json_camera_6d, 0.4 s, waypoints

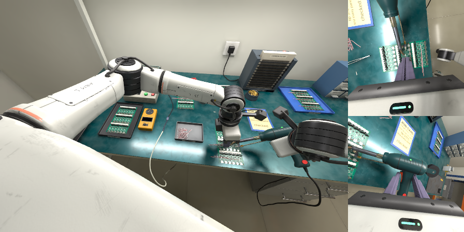R 418 101 452, 54 23 81, 80 -43 -41, 43. L 226 119 543, 24 65 72, -11 76 -64, 1. Base. Head 27 50. Camera 516, 0 -64 -76
{"right": {"position": [0.418, 0.101, 0.452], "rotation": [-0.258, -0.873, 0.414, 0.802, -0.432, -0.413], "gripper": 0.043}, "left": {"position": [0.226, 0.119, 0.543], "rotation": [0.964, -0.075, -0.254, -0.110, 0.759, -0.642], "gripper": 0.001}, "base": [0.000, 0.000, 0.000], "head": [0.471, 0.871]}

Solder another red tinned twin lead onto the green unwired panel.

{"right": {"position": [0.430, 0.095, 0.441], "rotation": [-0.258, -0.872, 0.415, 0.792, -0.437, -0.425], "gripper": 0.038}, "left": {"position": [0.227, 0.120, 0.544], "rotation": [0.964, -0.088, -0.250, -0.099, 0.755, -0.648], "gripper": 0.003}, "base": [0.000, 0.000, 0.000], "head": [0.468, 0.871]}
